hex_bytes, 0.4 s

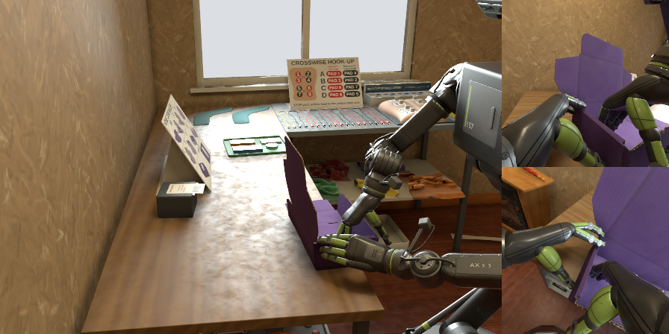R 284 646 1101, 25 95 -18, -97 23 -12, 96, tips 15 -12 123, 21 98 126, 4 106 125, -13 107 122, -28 104 102. L 228 628 1067, -28 52 80, 88 47 1, 96, tips 16 13 123, 22 -101 126, 4 -124 122, -13 -107 122, -28 -104 102. Base. Camera 1447, -1 36 93, 100 2 0

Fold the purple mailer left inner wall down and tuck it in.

8007FA7FE8008008000008008008007FC8137FE8008008008008008008008008007D48308238008008000008008008008008008008267D97E8800800800800800800800800800
